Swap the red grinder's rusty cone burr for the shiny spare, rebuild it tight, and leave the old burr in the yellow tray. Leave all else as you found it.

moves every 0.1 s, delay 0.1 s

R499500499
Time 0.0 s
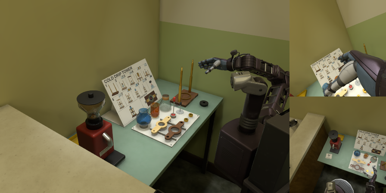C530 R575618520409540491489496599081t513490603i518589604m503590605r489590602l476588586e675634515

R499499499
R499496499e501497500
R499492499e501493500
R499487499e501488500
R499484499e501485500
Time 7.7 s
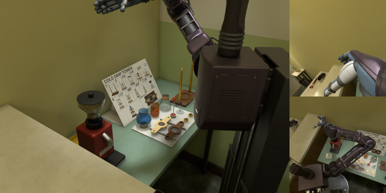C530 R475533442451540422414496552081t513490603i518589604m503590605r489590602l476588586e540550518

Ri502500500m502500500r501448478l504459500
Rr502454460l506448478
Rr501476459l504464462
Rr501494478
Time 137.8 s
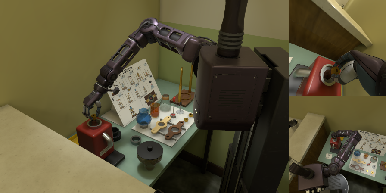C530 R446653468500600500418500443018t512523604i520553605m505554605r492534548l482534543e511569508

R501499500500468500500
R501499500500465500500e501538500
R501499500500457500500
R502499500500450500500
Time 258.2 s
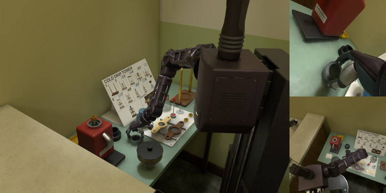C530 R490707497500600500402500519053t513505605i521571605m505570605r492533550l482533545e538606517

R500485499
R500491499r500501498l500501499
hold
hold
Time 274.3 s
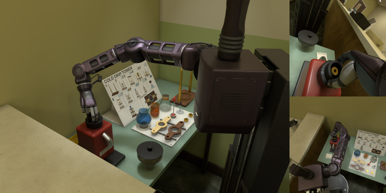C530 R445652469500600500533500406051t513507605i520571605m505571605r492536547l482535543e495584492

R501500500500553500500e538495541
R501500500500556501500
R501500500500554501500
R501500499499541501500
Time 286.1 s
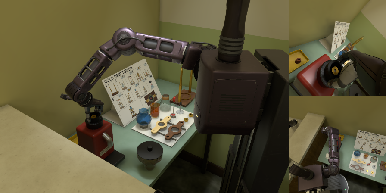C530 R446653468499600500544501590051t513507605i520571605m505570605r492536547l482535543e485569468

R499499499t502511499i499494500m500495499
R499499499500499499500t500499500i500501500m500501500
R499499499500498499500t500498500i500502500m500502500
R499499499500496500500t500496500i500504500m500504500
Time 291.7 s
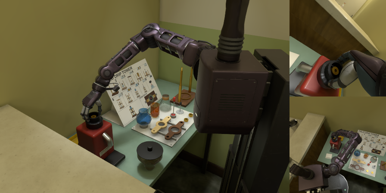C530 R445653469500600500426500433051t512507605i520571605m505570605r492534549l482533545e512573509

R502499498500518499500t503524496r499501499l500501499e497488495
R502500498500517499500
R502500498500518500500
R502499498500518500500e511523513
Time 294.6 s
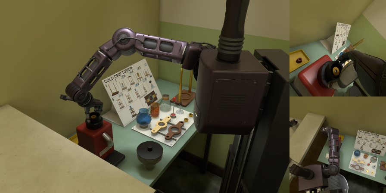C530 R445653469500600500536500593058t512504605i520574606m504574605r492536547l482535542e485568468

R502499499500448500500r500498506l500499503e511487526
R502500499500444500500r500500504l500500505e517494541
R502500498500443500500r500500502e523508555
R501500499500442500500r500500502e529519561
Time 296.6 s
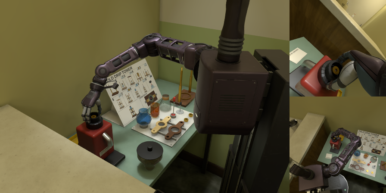C530 R446653469501600501453501412064t513501605i520577606m505578605r492534555l483533550e513586510

R500500498499444501500
R501500498500456500500e470505465
R502500498501472500500e477494474
R502500499501481500500e481482477
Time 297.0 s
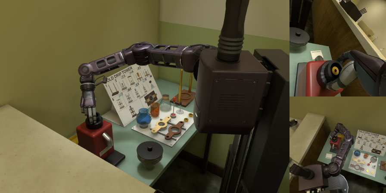C530 R445653468500600499521499402064t513501605i520577606m505578605r492534555l483533550e500591497

R502499499501484500500e480477475
R500498500501488500500e484477475
R500498500501494500500
hold
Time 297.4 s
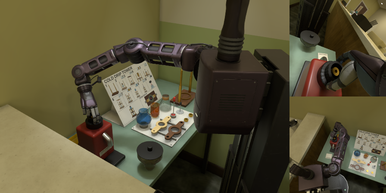C530 R446653468500600499543499410064t513501605i520577606m505578605r492534555l483533550e493584488

R502500500
hold
hold
Rt500504500i500496500m500495500
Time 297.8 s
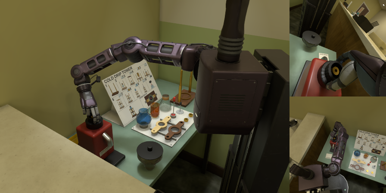C530 R445653469500600500544499410064t513501605i520577606m505578605r492534555l483533550e492583487

R501499498500501501500
Rt500504500i500496500m500495500
R501499499500502500500t500504500i500496500m500495500
Rt500504500i500496500m500495500e502504504
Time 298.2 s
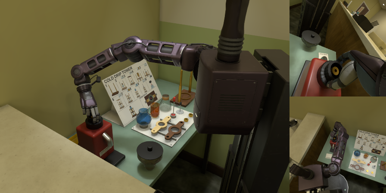C530 R445653468500600500544500410056t513504605i520574606m505573605r492534555l483533550e493582487

R501500499500504500500t500499500i500501500m500499500e504505507
R501500499500514500500t500508500i500497500m500497499l500500499e512503518
R502500500500528500500t501518499i499493500m500493499r500500497l500500498e522502532
R502500500500542500500t502524497i499489499m500489498e534504543
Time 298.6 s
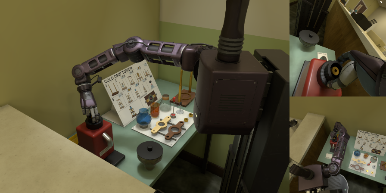C530 R445653468500600500536500407054t512505605i520572606m505571605r492534555l482533550e494583490

R502499500500552500500l500500498e539502545
R501499499500557500500t504524497i499488499m499487498r500500498l500500498
R501499498500556500500r500500498
R502499498500543501500t504523497r500500498l501500498
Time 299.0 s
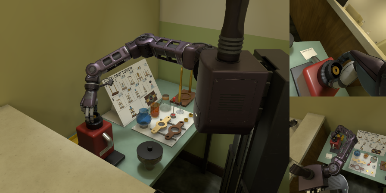C530 R445653469500600500473500404051t511508605i520571605m505571605r492534552l482533547e508583506

R502499498500528501500r500500498
R501499498500519500500
R501499498500517500500r500500498l500500498e496480495
R502499498500516500500
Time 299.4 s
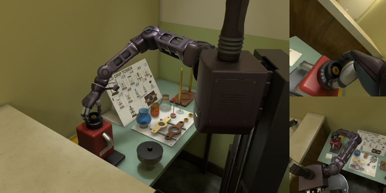C530 R445653469500600500432500426051t512507605i519571605m505570605r492534550l483533545e512576509

R502499499500516500500e492475489
R502499499500517499500
R502499498501517499500t504524496r500501499l500501499e499494498
R502499498501517500500
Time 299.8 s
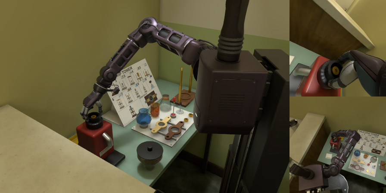C530 R445653469500600500418500443051t512507605i519571605m504570605r492534548l482533544e509567506

R502499498500517501500
R502499498500517500500
R501499498500517500500r499501499l500501500
R501499498501517500500
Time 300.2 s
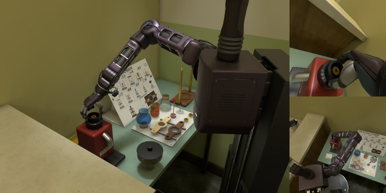C530 R445653469500600499407500464050t511508604i519571605m504570605r492535547l482534543e512571508

R502499498501523500500e504521505
R501499498501537500500
R501499498501550500500
R501499498501557500500e476510480
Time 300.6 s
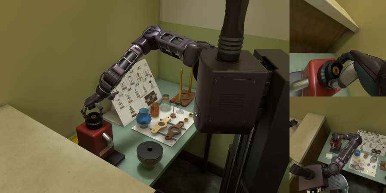C530 R445653469500600500400500497051t512507604i519571605m504570605r491536547l482535543e513578510

R501499498500559500500e468502471
R501500497501558500500
R501500498501558499500
R501499498501558499500e461467443
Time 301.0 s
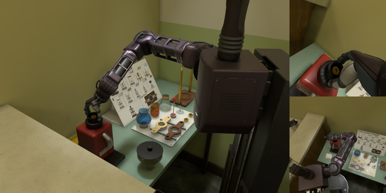C530 R446654469500600499427500568051t512507604i519571605m504570605r491536547l482535543e503581501

R500499499501558499500e465465439
R500499499501558499500e473478442
R500499499501555499500e480490449
R500499499501547500500e485496457
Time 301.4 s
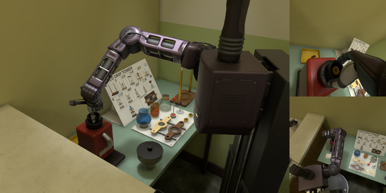C530 R446654469500600499496501600050t513508604i519571605m504570605r491536547l482535543e489570479

R500499499500534500500e492499472
R500499499500518501500
R500499499500507500500
hold
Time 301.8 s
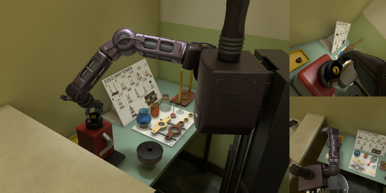C530 R446654468500600500543500590051t512508604i519571605m504570605r491536547l482535543e485569468

hold
Rt503520498i499489499m501490498
R500499499500499500500t501508500i500496500m500496500
R500499499500498500500t500499500i500501500m500501500
R500499499500496500500t500498500i500503500m500503500
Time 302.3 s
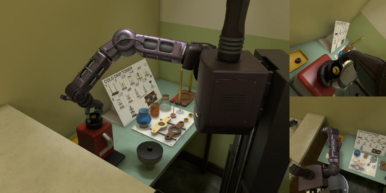C530 R446654468500600500544500590051t512507605i519571605m505571606r491536547l482535543e485570467

R500499499500485500500t500496500i500505500m500504500
R500499499500471500500t500493500i500507500m500507500r500500502l500499502
R501499499501457500500t500495500i500504500m501505500r500499503l501498503
R502499499501448500500t500498500i501500500m501502500r500498506l501498505e511485524
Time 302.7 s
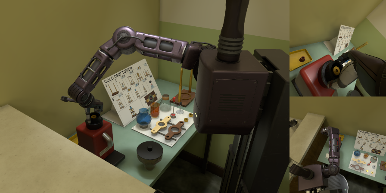C530 R445654469500600500525500597061t512502605i519577605m504576606r491536547l482535543e486567469

R502499499500444499500e516495540
R502499499499443499500i500499500r500500503l500500503e523507555
R501500499499443500500r500500502e529518561
R501500499499442501500l500500502e536527563
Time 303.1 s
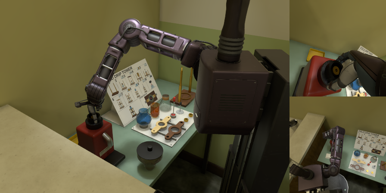C530 R446654468501600500454501589065t512500605i520578605m505578606r491534553l482533548e492564483

R500499499500442501500r500500502e542531560
R500499500500443501500e543530550
R500499501500443501500e541526540
R501500500499445501500
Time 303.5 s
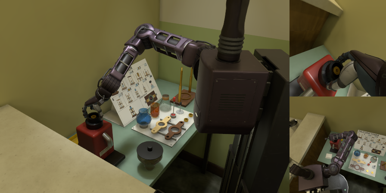C530 R446654468501600500404501529065t512500605i520578605m505578606r491534555l482533550e507575505

R500499501499456501500
R499500500499467501500
R499500499500474500500
R500499500500476500500e495488495
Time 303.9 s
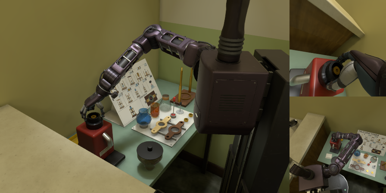C530 R446654468500600500406500467065t512500605i520578605m505578606r491534555l482533550e514575510

R500499500501476500500
R500499500500473501500e507526508
R501500499500470500500
R502500500500468500500e505537503
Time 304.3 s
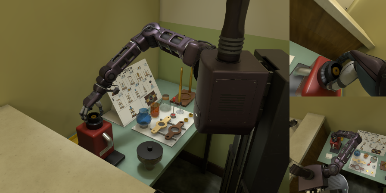C530 R445653468500600501422500437065t512500605i520578605m505578606r491534555l482533550e513576510

R501499498500462500500
R501500499500453500500
R500499498499445501500
R500499498500442501500e462512463
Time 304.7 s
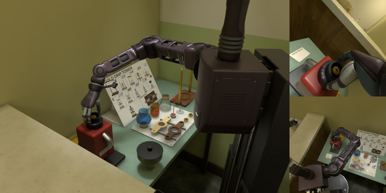C530 R446654469501600500463501407065t512500605i520578605m505578606r491534555l482533550e511588508

R501499498500452500500
R501499498501467500500e475494471
R502500498501479500500e480486477
R502499499501484500500e480476476
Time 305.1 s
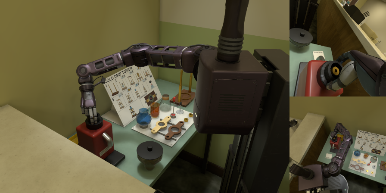C530 R445654468500600499527499404065t512500605i520578605m505578606r491534555l482533550e499591496

R501499500501486500500e482476474
R499498501
R500498500e494494492
R502499500500499500500
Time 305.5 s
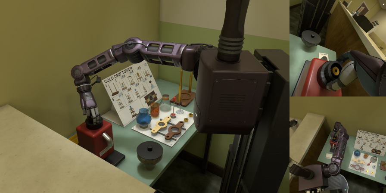C530 R445653468500600500544500410065t512500605i520578605m505578606r491534555l482533550e492583487

hold
hold
hold
R501500498500501500500t500504500i500496500m500496500
hold
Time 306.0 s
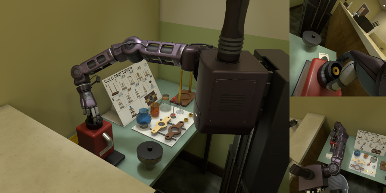C530 R445653469500600500545500411065t512500605i520578605m505578606r491534555l482533550e492583486

R501500499500502500500t500504500i500496500m500495500
Rt500504500i500496500m500495500e502504503
R501499499500502500500t500504500i500496500m500495500
R501500499500504500500t500499500i500495500m500495500
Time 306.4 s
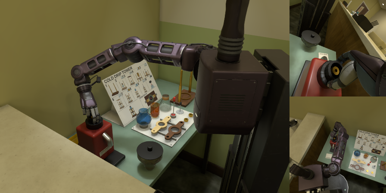C530 R445654468500600499543499410055t512505605i520573605m505573606r491534555l482533550e492583487

R501500499501514500500t501505500i500498500m500497499e511502517
R501500500501526500500t501516499i499494500m500494498r500500498l500500498e521502530
R502500500500540500500t502527496i499490499m500490497l501500498e531506542
R502499500500549500500t503527496i499488499m500489498r500500497e536504543
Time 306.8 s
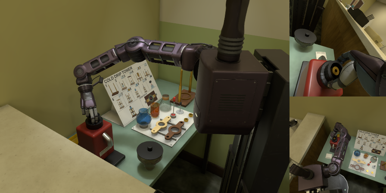C530 R445654468500600500526500404052t512506605i520571605m505570605r491534555l482533550e497584493

R501498499500554501500t504527495i499486498m500486497l501500498
R501498499500554501500r500500498
R502499498500548501500i499485498m499485497r500500498l500500498
R502499498500542500500r500500498l500500498e505467503
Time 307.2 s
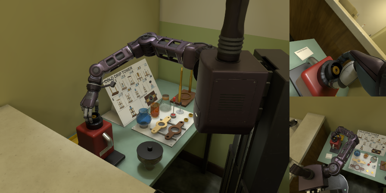C530 R445654469500600501459501409050t511508604i520571605m506571605r492534552l482533547e510583508

R501499498500537500500
R502498499500529500500t505527496r500500498l500501498e491462487
R502498499500521500500
R502499498500517500500
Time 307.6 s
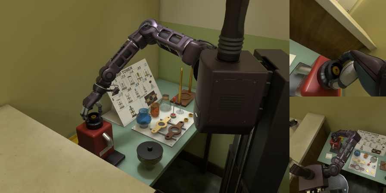C530 R445654469500600500419500441050t511507604i520570605m505570605r492534550l482533545e510569506

R503499498500516500500m500487497r500501498l500501499
R502499498500516500500
R502499498500517500500
R502499498501523500500t506527495i498486499r500501499l500501499e510524511
